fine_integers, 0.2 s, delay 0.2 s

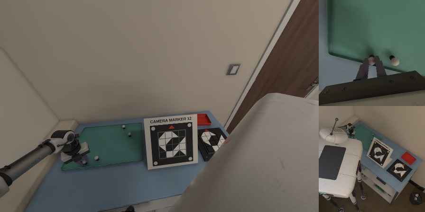R 749 82 34, 0 0 -100, -6 -100 0, 20. Base. Head -40 37. Camera 236 -56 662, 61 -52 -60, -65 -76 0
74878,8245,3356,-31377,1014,30,2001,0,0,0,-7059,6446

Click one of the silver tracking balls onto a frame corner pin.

74747,8088,5555,-31379,1004,29,0,0,0,0,-7050,6447
